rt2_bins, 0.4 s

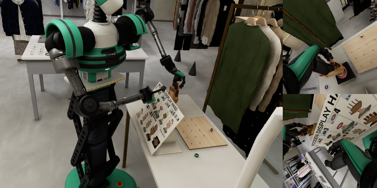R 125 291 276, -78 63 4, 25 37 -90, 28, tips 15 25 124, 21 69 125, 4 68 125, -12 69 122, -28 71 109. L 167 554 242, 4 4 -100, -48 -88 -6, 20, tips 15 -29 124, 24 -64 126, 7 -65 126, -10 -40 66, -21 -40 58. Base. Camera 909 -697 937, -57 67 -48, 72 69 10

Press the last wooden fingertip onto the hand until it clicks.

0 128 128 128 128 128 128 180 128 128 128 128 128 128 128 128 128 128 128 128 128 128 128 128 128 129 128 128 128 242 128 125 128 128 132 128 128 132 128 128 128 128 128 128 128 128 128 128
